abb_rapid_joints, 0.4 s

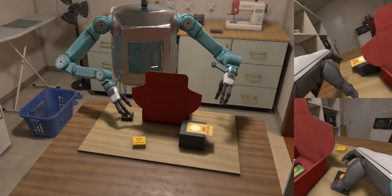R joints 16 49 -45 127 13 -46 91, 417 -119 73, 14 65 -75, 98 -18 3, 76, tips 15 1 125, 21 92 126, 4 92 126. L joints 15 49 -3 108 64 -50 11, 524 312 165, 27 -40 -88, -94 11 -34, 96, tips 15 12 123, 21 -105 124, 4 -106 125. Torso joints 371. Base. Camera 1666 -152 834, -87 9 -49, 10 99 0
T_ROB_R: MoveAbsJ [15.9,49.3,-44.7,126.7,12.9,-46.4,90.7], vmax, fine, tool0;
T_ROB_R: g_MoveTo 76.1;
T_ROB_R: Set_thumb [14.8,1.0,124.7];
T_ROB_R: Set_index [21.5,92.0,125.6];
T_ROB_R: Set_middle [4.0,92.2,125.5];
T_ROB_L: MoveAbsJ [14.9,49.1,-2.9,107.9,64.1,-50.2,11.1], vmax, fine, tool0;
T_ROB_L: g_MoveTo 96.0;
T_ROB_L: Set_thumb [15.2,12.0,123.1];
T_ROB_L: Set_index [21.1,-105.4,124.3];
T_ROB_L: Set_middle [3.9,-105.9,125.1];
Set_torso [370.6];
Set_base [0.0,0.0,0.0];

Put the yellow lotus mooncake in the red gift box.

T_ROB_R: MoveAbsJ [37.7,43.8,-52.6,105.3,35.3,-41.0,75.3], vmax, fine, tool0;
T_ROB_R: g_MoveTo 76.4;
T_ROB_R: Set_thumb [14.9,0.9,124.7];
T_ROB_R: Set_index [21.4,92.2,125.6];
T_ROB_R: Set_middle [4.0,92.5,125.5];
T_ROB_L: MoveAbsJ [14.9,49.1,-2.9,107.9,64.2,-50.2,11.1], vmax, fine, tool0;
T_ROB_L: Set_thumb [15.7,12.4,122.5];
T_ROB_L: Set_index [21.0,-105.4,124.4];
T_ROB_L: Set_middle [3.9,-106.1,125.1];
Set_base [-0.1,0.2,0.0];
